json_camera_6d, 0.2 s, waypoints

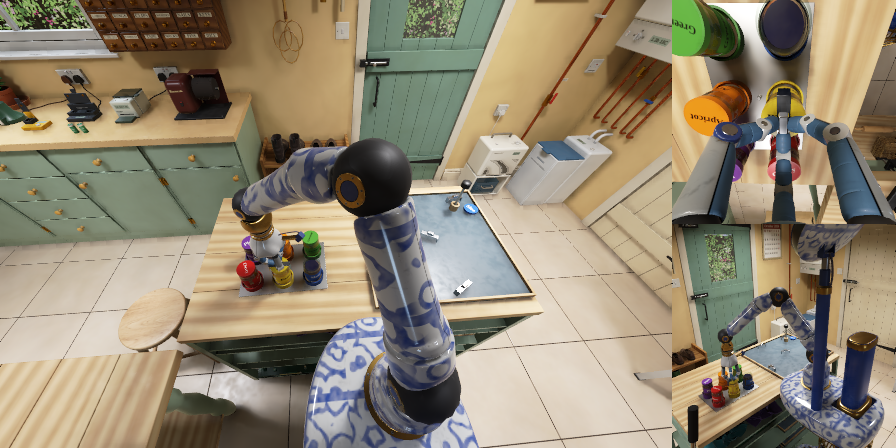R -181 115 713, 3 63 77, -41 71 -57, 9, tips 0 -14 145, 11 6 144, -10 5 144. Base. Head -4 50. Camera 742, 0 -64 -77
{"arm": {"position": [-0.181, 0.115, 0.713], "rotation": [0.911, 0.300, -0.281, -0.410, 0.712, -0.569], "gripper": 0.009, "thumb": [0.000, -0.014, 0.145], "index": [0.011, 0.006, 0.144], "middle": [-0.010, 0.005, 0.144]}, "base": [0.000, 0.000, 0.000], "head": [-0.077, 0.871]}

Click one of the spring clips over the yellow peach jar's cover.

{"arm": {"position": [-0.181, 0.117, 0.716], "rotation": [0.911, 0.300, -0.281, -0.410, 0.713, -0.569], "gripper": 0.000, "thumb": [0.000, -0.013, 0.144], "index": [0.009, 0.005, 0.143], "middle": [-0.008, 0.004, 0.143]}, "base": [0.000, 0.000, 0.000], "head": [-0.076, 0.871]}
